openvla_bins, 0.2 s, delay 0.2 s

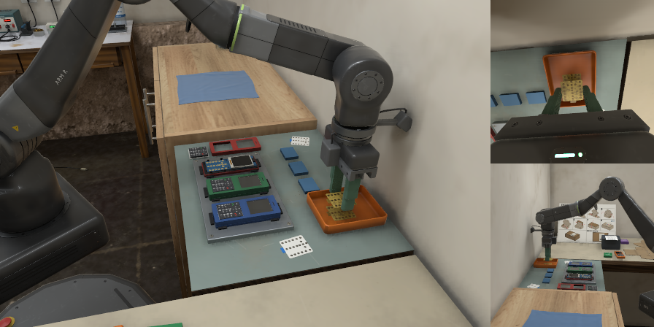R 176 57 680, 1 83 55, 21 54 -82, 41. Camera 469, -1 -83 -55

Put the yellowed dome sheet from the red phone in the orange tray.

128 139 135 128 128 128 89
